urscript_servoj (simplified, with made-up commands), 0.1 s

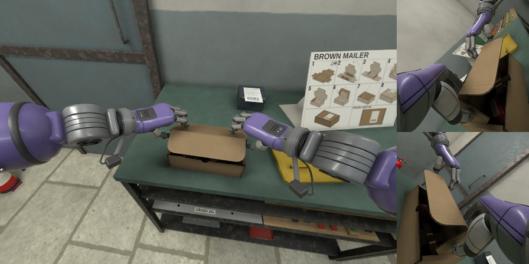R joints 85 61 -74 131 30 -32 30, 478 -60 134, 48 24 -85, 44 77 47, 46, tips 15 16 124, 21 78 125, 4 77 125, -13 78 122. L joints 92 75 -83 130 39 -18 22, 477 134 135, 48 -24 -84, -45 76 -47, 42, tips 15 -19 124, 21 -78 126, 4 -73 125, -12 -70 122. Torso joints 432. Base. Head 10 46. Camera 166 14 465, 69 12 -72, 17 -99 0
right: servoj([1.4756, 1.0707, -1.2971, 2.2949, 0.5203, -0.5667, 0.5157])
right: rq_move(132)
right: set_thumb([0.015, 0.016, 0.124])
right: set_index([0.021, 0.078, 0.125])
right: set_middle([0.004, 0.077, 0.125])
right: set_ring([-0.013, 0.078, 0.122])
left: servoj([1.5983, 1.3119, -1.4462, 2.2698, 0.6878, -0.3137, 0.3824])
left: rq_move(144)
left: set_thumb([0.015, -0.019, 0.124])
left: set_index([0.021, -0.078, 0.126])
left: set_middle([0.004, -0.073, 0.125])
left: set_ring([-0.012, -0.070, 0.122])
set_torso([0.432])
set_base([0.000, 0.000, 0.0000])
set_head([0.1683, 0.8023])

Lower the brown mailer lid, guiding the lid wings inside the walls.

right: servoj([1.5327, 1.1243, -1.3028, 2.3133, 0.6129, -0.5480, 0.4764])
right: rq_move(139)
right: set_index([0.021, 0.073, 0.125])
left: servoj([1.5980, 1.3123, -1.4455, 2.2716, 0.6862, -0.3151, 0.3836])
left: rq_move(147)
left: set_thumb([0.015, -0.019, 0.125])
left: set_index([0.021, -0.076, 0.126])
left: set_middle([0.004, -0.074, 0.125])
set_base([0.000, 0.000, -0.0001])
